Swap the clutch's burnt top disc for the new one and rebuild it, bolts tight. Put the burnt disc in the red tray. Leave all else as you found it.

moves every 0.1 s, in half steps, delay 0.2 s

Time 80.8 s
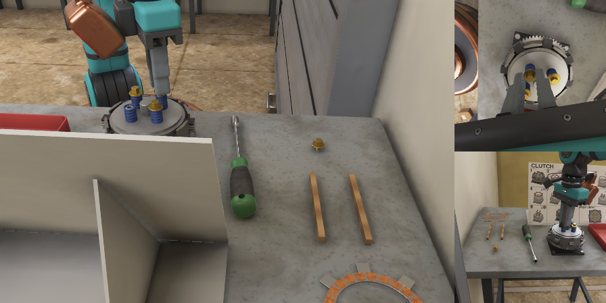C537 R477570381501600500529500404017

R500498503500522500500
R500496503500472500500
R498496501500422500500
R498496501500386500500
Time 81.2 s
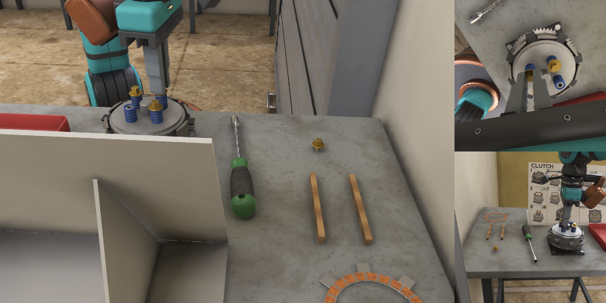C537 R477570381500600500479500402010

R498496501500366500500
R498496501500356500500
R498496501500352500500
R498496501500350500500
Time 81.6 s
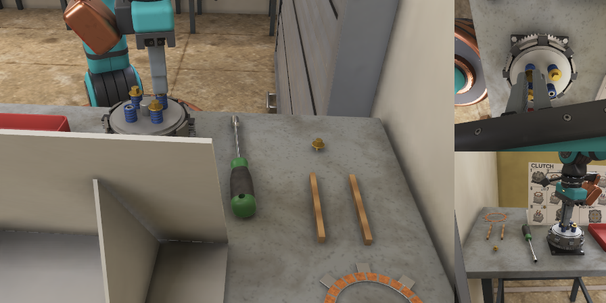C537 R477570381500600500529500404009

R498496501499350498500
R498496501499350498500
R498496501499352498500
R498496501500352500500
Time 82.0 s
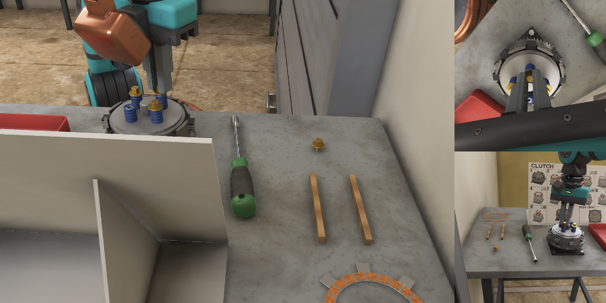C537 R477570381500600500589500455009

R498496501500350500500
R498496501500350500500
R498496501500350500500
R498496501500350500500
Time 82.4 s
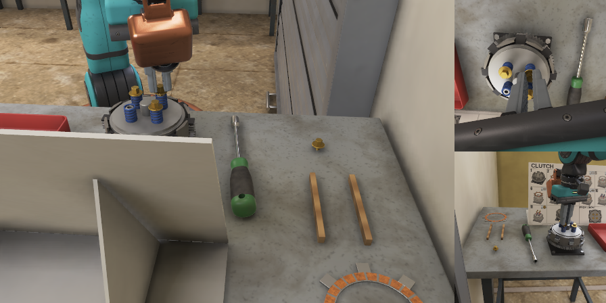C537 R477570381500600500594500534009

R498494501500350500500
R498494501500350500500
R498494501500352500500
R498492501500352500500
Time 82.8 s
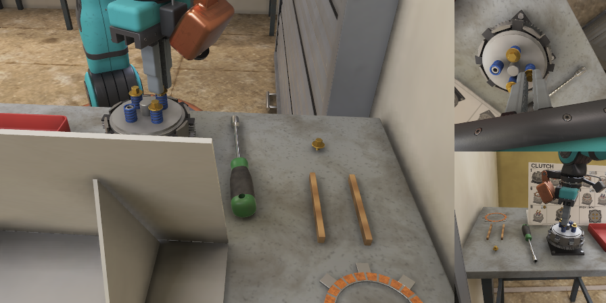C537 R477570381500600500540500592009

R498492501500350500500
R498492501500350500500
R498492501500350500500
R498492501500350500500
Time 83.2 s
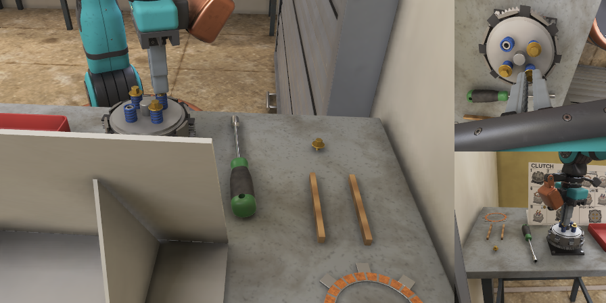C537 R477570381500600500461500592009

R498492501500350500500
R498492501500356500500
R498492501500384500500
R498492501500418500500
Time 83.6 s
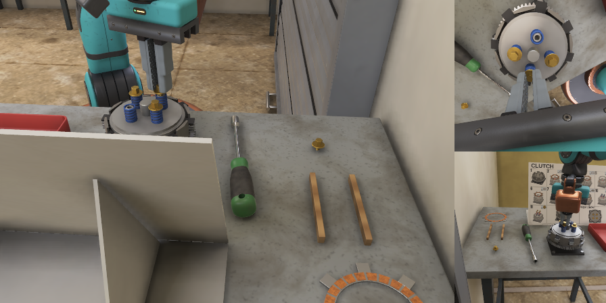C537 R477570381500600500406500534009

R498492501498454501500
hold
hold
hold
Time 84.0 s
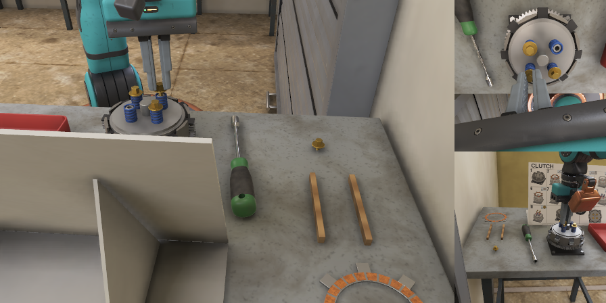C537 R477569381500600500402500482009

hold
R500498503
R501496504500504500500
R511480506500528500500
R526466509500556500500
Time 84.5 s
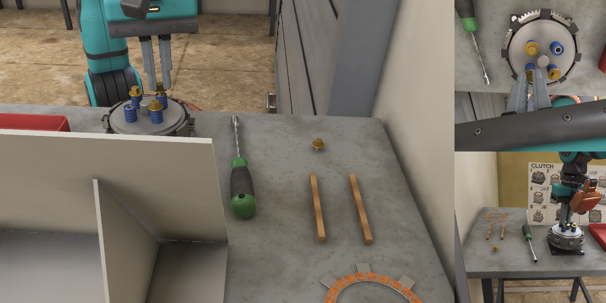C537 R477570381500600500402500478009

R553464515500584500500
R578474522502604499500
R595484526500616497500
R603492529500622497500
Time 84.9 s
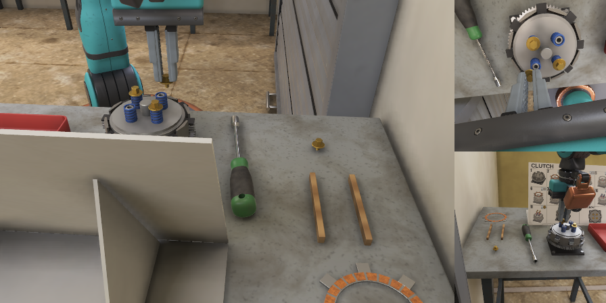C537 R481566382499600500400499502009

R606494529499624498500
R607496531500626497500
R607498531500626497500
R607504531500628497500
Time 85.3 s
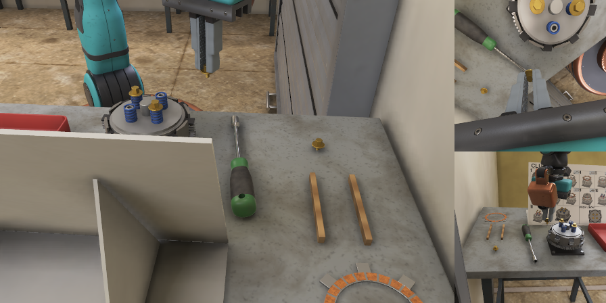C537 R496564386499600500421500562009

R607510531499630498500
R600532529499632498500
R589558526500636497500
R568584520500638497500
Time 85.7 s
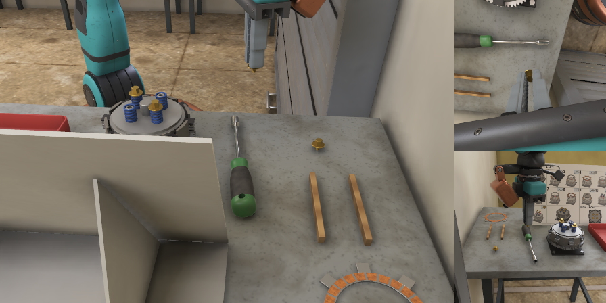C537 R513565390499600500479500598009

R547604514500640497500
R528608510499634498500
R514604507499624498500
R504584505500596500500
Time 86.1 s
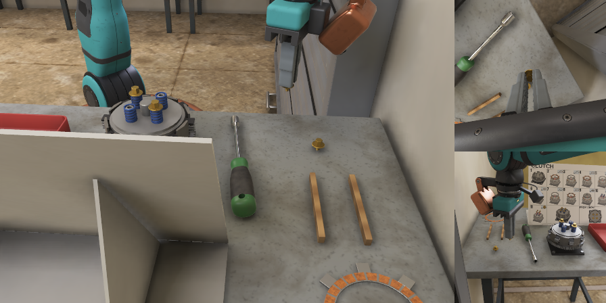C537 R525576393500600500551500586009

R501560504500564500500
R498534504500534500500
hold
hold
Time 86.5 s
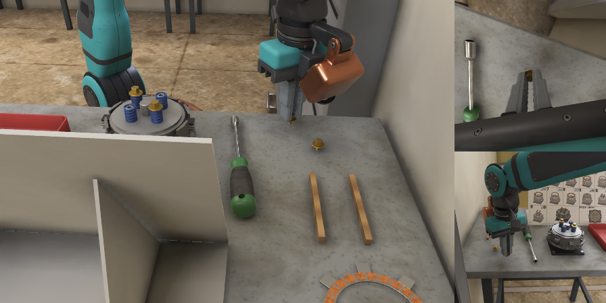C537 R527591394500600500590500545009

hold
hold
R498498501500500500516
hold
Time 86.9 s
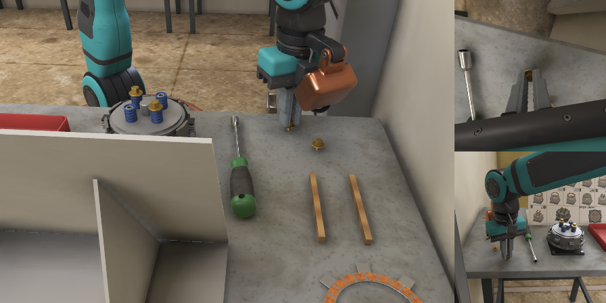C537 R527593394500600500592500539009

hold
hold
R498496501499502498500
R498478501499518498500
R498456501500540500500
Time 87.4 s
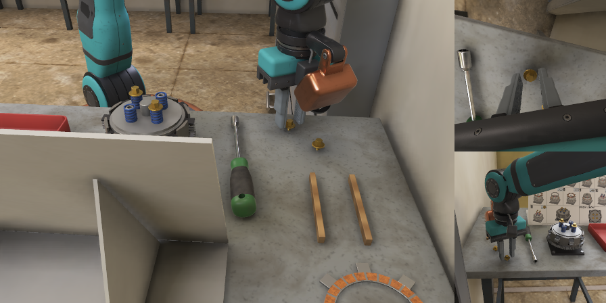C537 R527594394500600500592500539025

R494422500500570500500
R489396496500596500500
R469382490500616500500
R449380481500626500491
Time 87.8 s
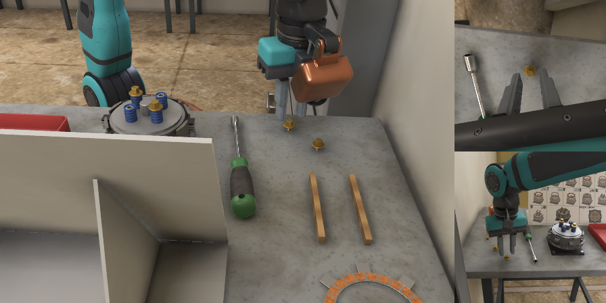C537 R527590394500600500596500527025

R421404468500632500500
R398434457500634500500
R381462450500636500500
R373482447500636500500
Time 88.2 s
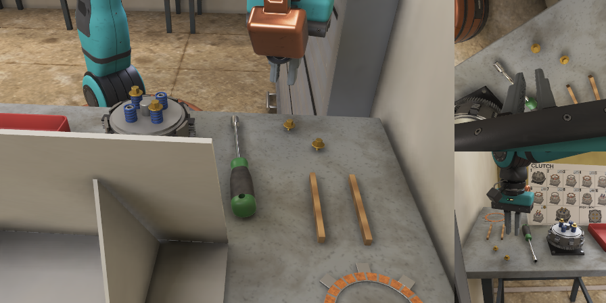C537 R521571391500600500591500458016

R367492446501636502500
R366498445501636502500
R366500445501632502500
R373504447500628503500
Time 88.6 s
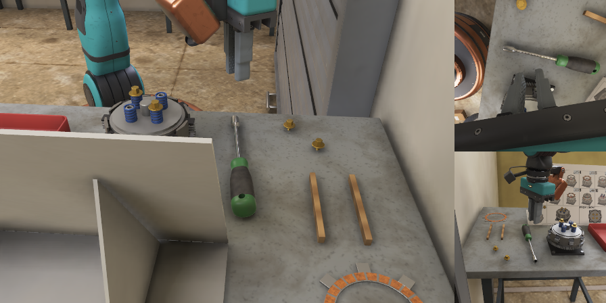C537 R502566383501600500539500408016

R392510456500612503500
R418520468500592503500
R449528481498562501500
R474530491498536501500
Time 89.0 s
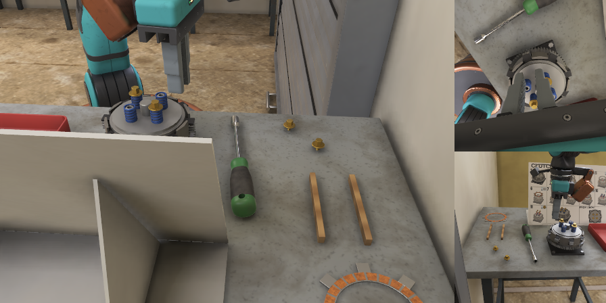C537 R485567375501600500477501403016

R489522496
hold
R498504501500502500500
hold
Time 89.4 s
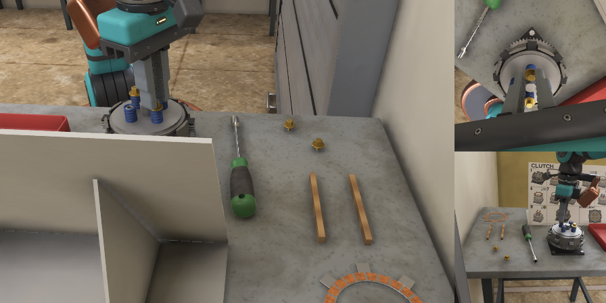C537 R477571372500600500445500416016

hold
R498498501500500500484
hold
hold
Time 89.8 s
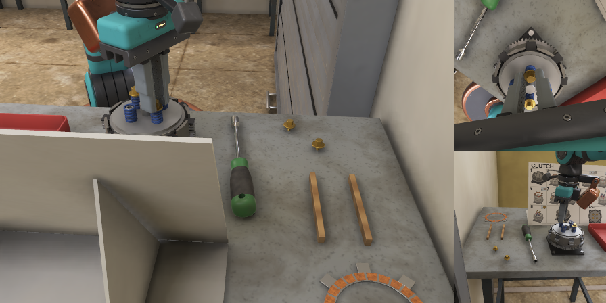C537 R476572372500600500445500417016

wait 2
R498502501500496500500
R498506501500490500500
R498508501500476500500
R498508501500458500500
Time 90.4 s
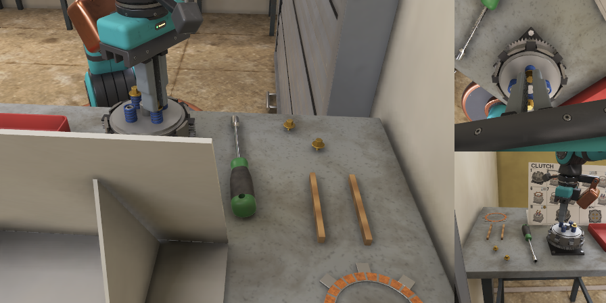C537 R476572372500600500445500416009

R498508501500426500500
R498506501500392500500
R498506501500366500500
R498506501498354501500
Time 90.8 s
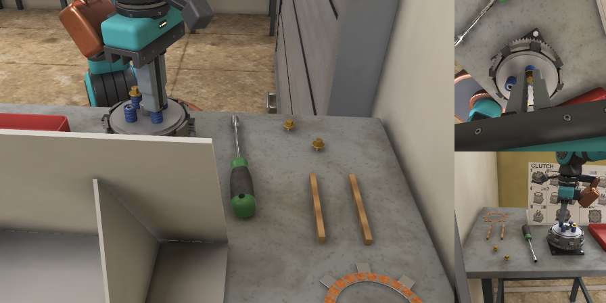C537 R476572372500600500468500405009

R498506501498348501500
R498506501498346501500
R498504501500346500500
R498504501500346500500
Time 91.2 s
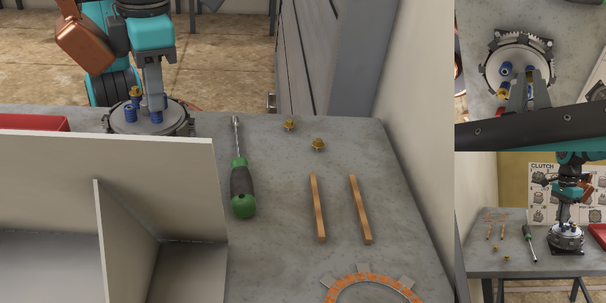C537 R476572372500600500544500410009

R498502501500346500500
R498502501499344498500
R498500501499344498500
R498500501500346500500
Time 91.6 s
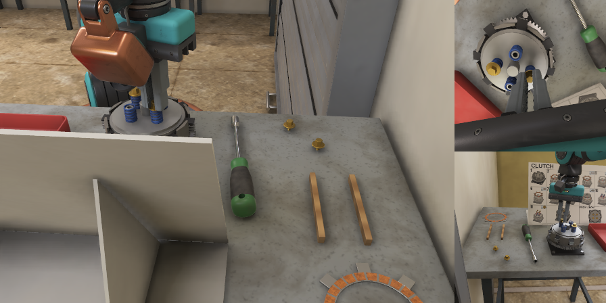C537 R476572372500600500596500472009

R498498501500346500500
R498498501500346500500
R498498501500346500500
R498498501500346500500
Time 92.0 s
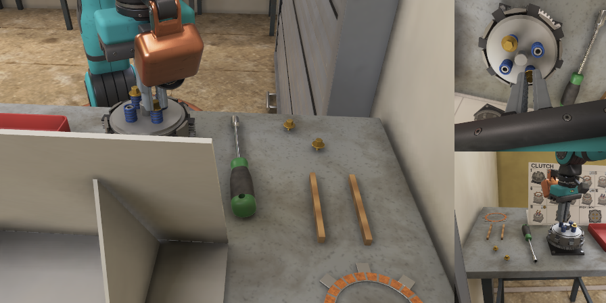C537 R476572372500600500590500543009

R498498501500346500500
R498498501500348500500
R498498501500348500500
R498498501500348500500
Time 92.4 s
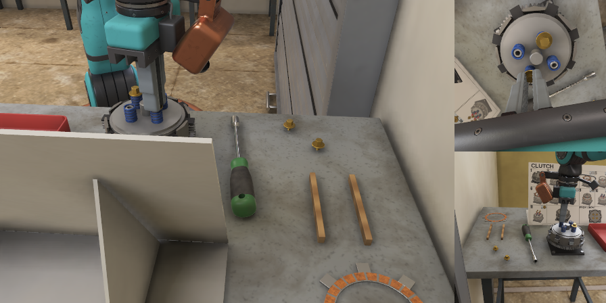C537 R476572372500600500518500598009

R498498501500346500500
R498498501500348500500
R498498501500374500500
R498498501500410500500
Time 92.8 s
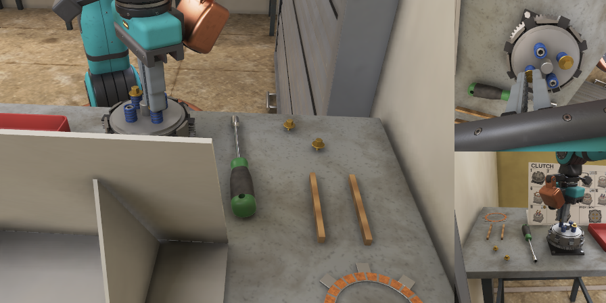C537 R476572372500600500440500580009

R498498501500448500500
hold
hold
hold
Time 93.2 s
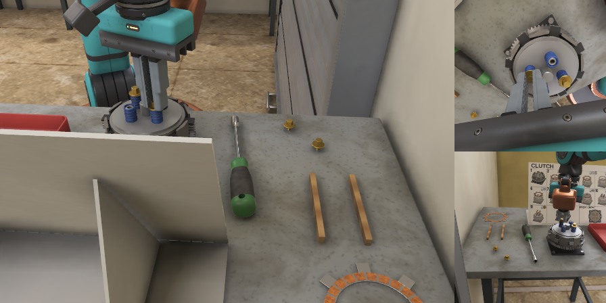C537 R476572372500600500409500542009

hold
hold
R500494503500500500510
R500492503500504500508
R500492503500522500500
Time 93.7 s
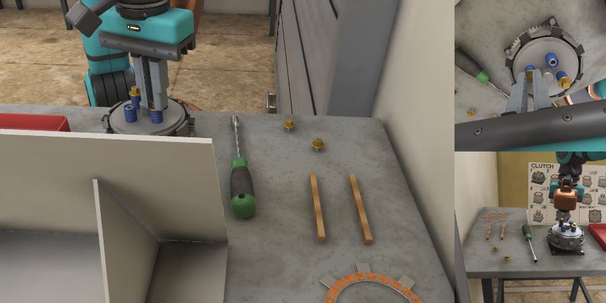C537 R476572372500600500408500540009

R498494501500548500500
R498496501500586500500
R498498501500616500500
R498498501500636500500
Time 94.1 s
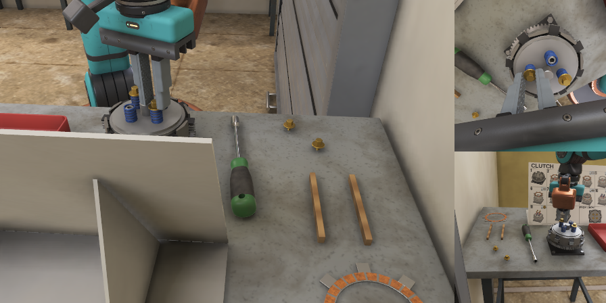C537 R476571372500600500413500549017

R498498501500644500500
R498498501500648500500
R500498503500650500500
R500498503499650498500
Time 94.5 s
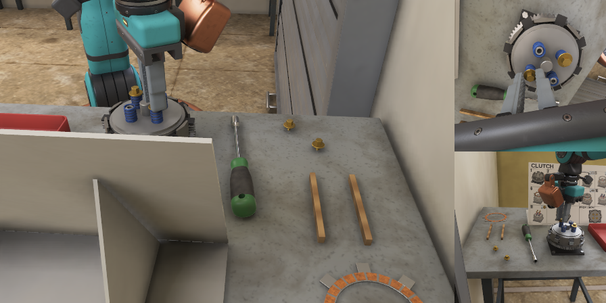C537 R476571372500600500462500592017

R500498503499650498500
R497496503500650500500
R497496503500652500500
R498498501500652500500
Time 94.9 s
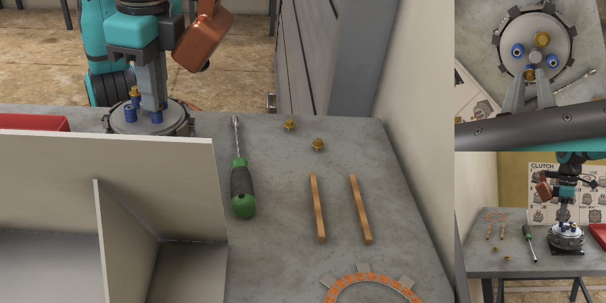C537 R477571372500600500532500595017

R498498501498650501500
R498498501500650500500
R498498501500650500500
R500498503500650500500
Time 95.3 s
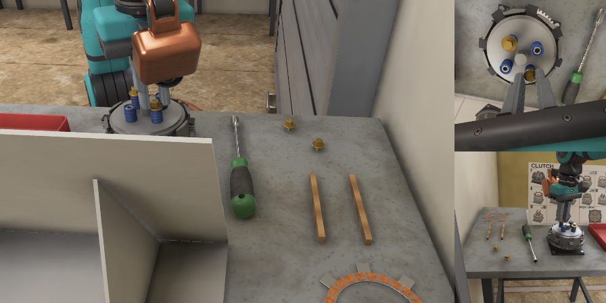C537 R476571372500600500591500541017

R500498503500650500500
R500496503500650500500
R498496501500650500500
R498498501500650500500
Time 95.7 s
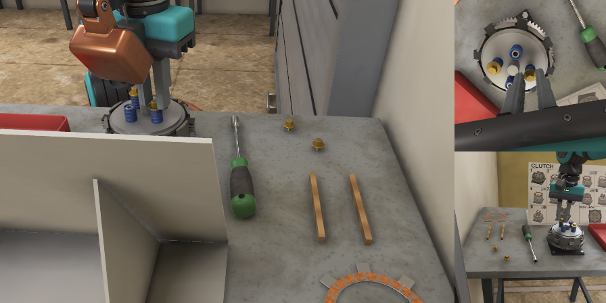C537 R476571372500600500588500452017

R498498501500650500500
R498498501500650500500
R498498501500650500500
R498498501500650500500
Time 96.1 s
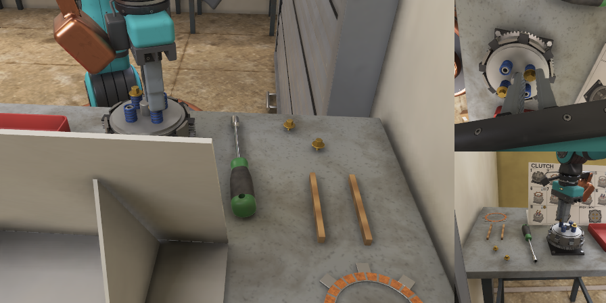C537 R476571372500600500535500406017

R500498503500646500500
R500498503502618499500
R500496503502578499483
R498496501500522500500
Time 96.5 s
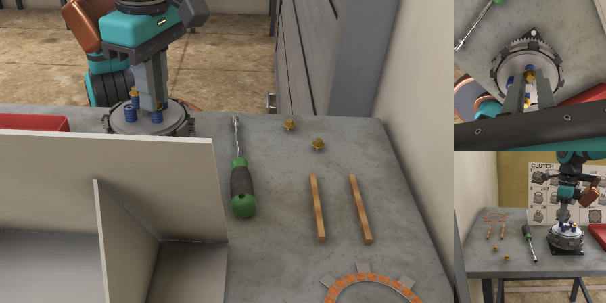C537 R476571372500600499447500415017

R498498501500472500500
R498496501500424500500
R498496501500390500500
R498496501500370500500
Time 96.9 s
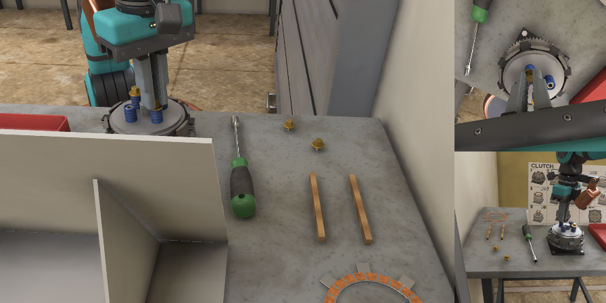C537 R476571372500600500427500432009

R498496501500360500500
R498496501500356500500
R500496503500354500500
R500496503498354501500
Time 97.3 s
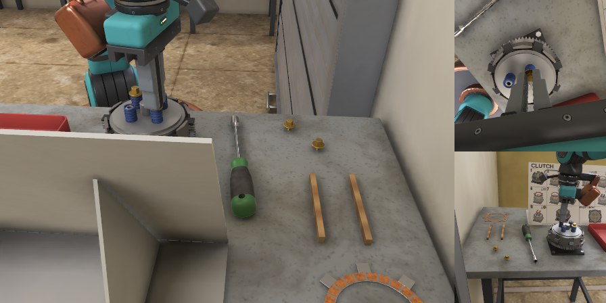C537 R476571372500600500482500402009

R500496503498356501500
R500496503499356498500
R500498503500356500500
R500496503500354500500
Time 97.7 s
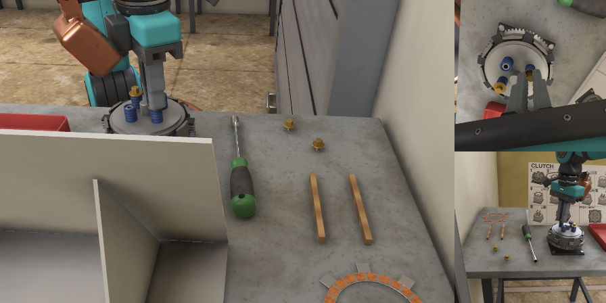C537 R476571372500600500558500418009

R500496503500354500500
R498496501500354500500
R498496501502354499500
R498496501502356499500
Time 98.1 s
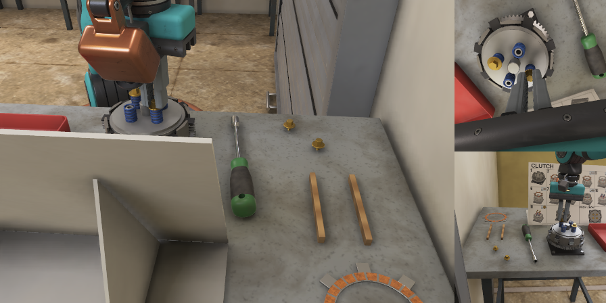C537 R476571372499600500599500483009

R498498501500356500500
R500496503500356500500
R500496503500354500500
R498496501500354500500
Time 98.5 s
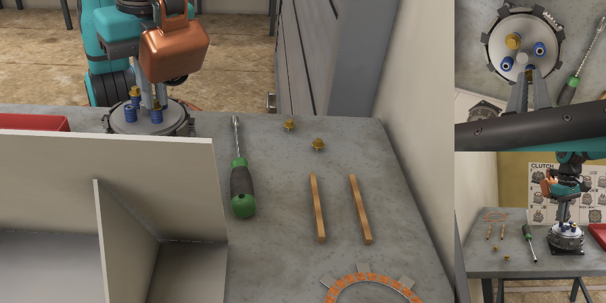C537 R476571372500600500581500558009

R498496501500354500500
R498496501500354500500
R498496501500354500500
R498496501500356500500
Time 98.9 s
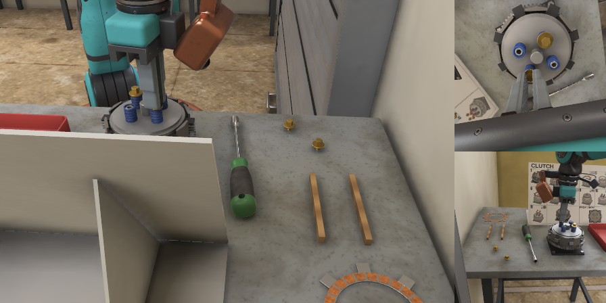C537 R476571372500600500515500599009

R498496501500356500500
R498496501500356500500
R498496501500354500500
R498496501500354500500
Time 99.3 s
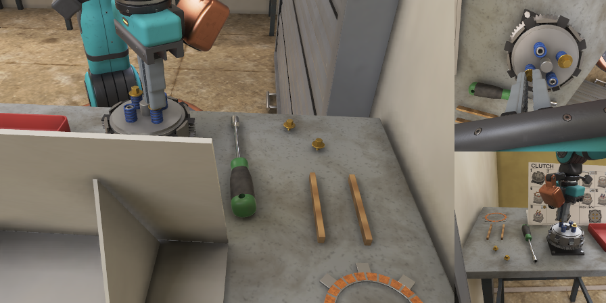C537 R476571372500600500449500586009

R498498501500360500500
R498498501500388500500
R498498501498420501500
R498498501498454501500
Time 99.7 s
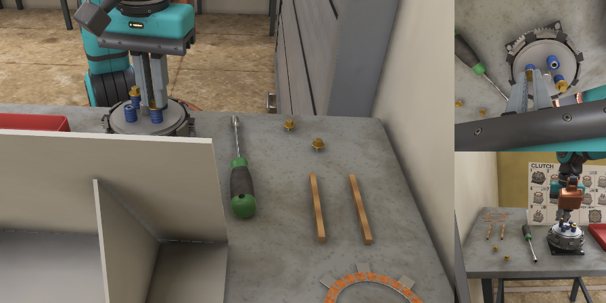C537 R476571372501600500401501514009

hold
hold
hold
hold
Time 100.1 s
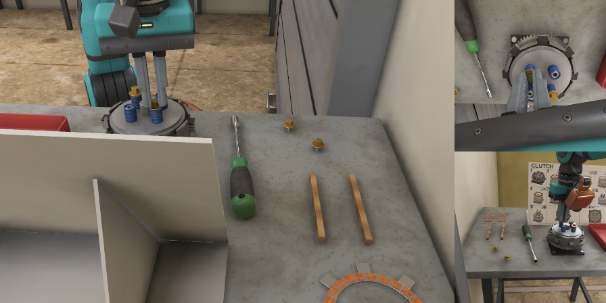C537 R476571372500600500402500480009

hold
R498498501500524500510
R498498501500550500508
R498498501500588500500
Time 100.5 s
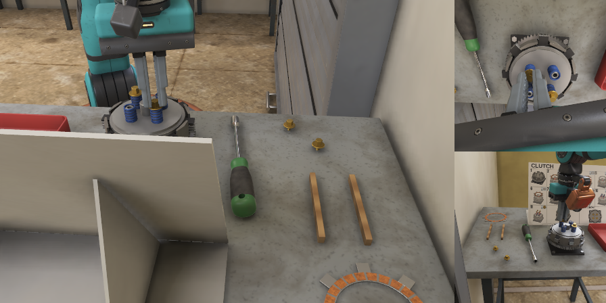C537 R476571372500600500402500479009

R498498501500616500500
R498498501500636500500
R498498501500646500500
R500496503499650498500
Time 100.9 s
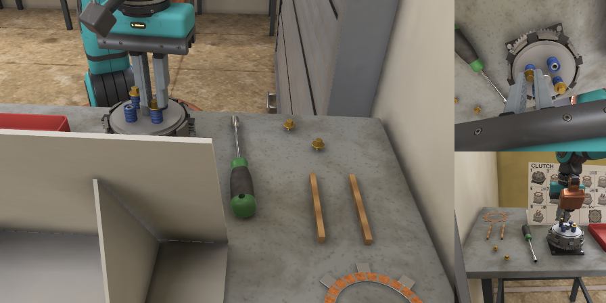C537 R476571372500600500403500526017

R500496503499650498500
R500496503499650498500
R498498501500650500500
R498498501500650500500
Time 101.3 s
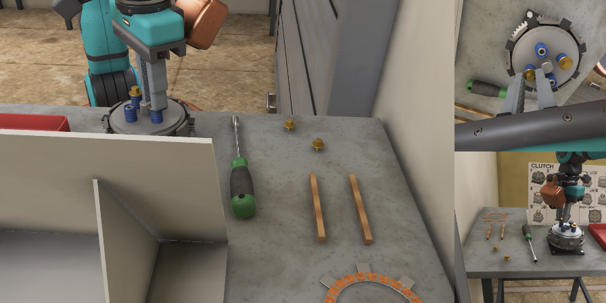C537 R476571372500600500452500588017

R498498501500650500500
R498498501499650498500
R498498501499650498500
R498498501500650500500
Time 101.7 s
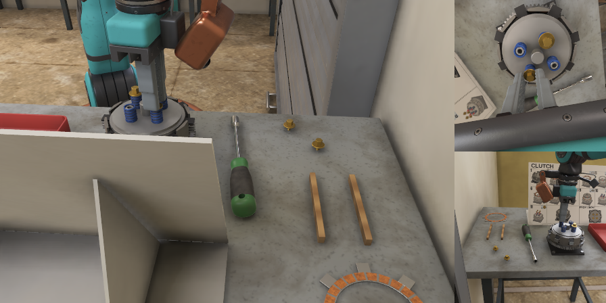C537 R476571372500600500531500595017

R500498503500650500500
R500498503500650500500
R500496503500650500500
R498496501500650500500
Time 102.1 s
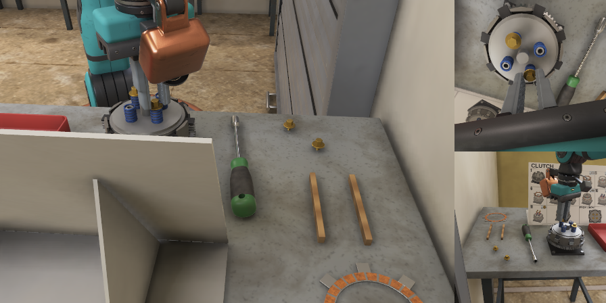C537 R476571372500600500591500542017

R498496501500650500500
R498498501500650500500
R498498501500652500500
R498498501500652500500
